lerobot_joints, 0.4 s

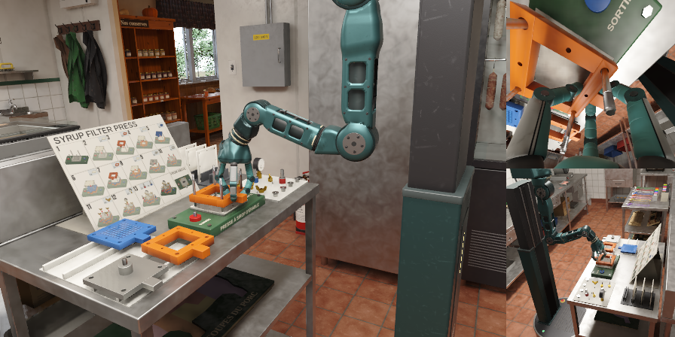R joints -9 -8 119 1 -70 -170, 394 68 66, 0 13 -99, -100 -3 -1, 26, tips 0 -22 152, 18 11 152, -18 10 152. Torso joints 830. Base. Camera -231 902 435, 53 -80 -27, -84 -54 -4
{"j1.pos": -8.7, "j2.pos": -7.7, "j3.pos": 118.7, "j4.pos": 1.1, "j5.pos": -70.1, "j6.pos": -170.5, "grip.pos": 18, "thumb_x.pos": 0.0, "thumb_y.pos": -21.8, "thumb_z.pos": 152.3, "index_x.pos": 18.5, "index_y.pos": 10.7, "index_z.pos": 152.1, "middle_x.pos": -18.2, "middle_y.pos": 10.5, "middle_z.pos": 151.9, "t1.pos": 829.9, "forward.pos": 0.0, "left.pos": 0.0, "turn_left.pos": 0.0}

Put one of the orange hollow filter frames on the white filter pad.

{"j1.pos": -8.7, "j2.pos": -8.5, "j3.pos": 116.1, "j4.pos": 1.1, "j5.pos": -66.4, "j6.pos": -170.5, "grip.pos": 8, "thumb_x.pos": 1.0, "thumb_y.pos": 10.2, "thumb_z.pos": 133.3, "index_x.pos": -16.5, "index_y.pos": -14.3, "index_z.pos": 123.1, "middle_x.pos": 16.8, "middle_y.pos": -10.5, "middle_z.pos": 124.8, "t1.pos": 830.0, "forward.pos": 0.0, "left.pos": 0.0, "turn_left.pos": 0.0}
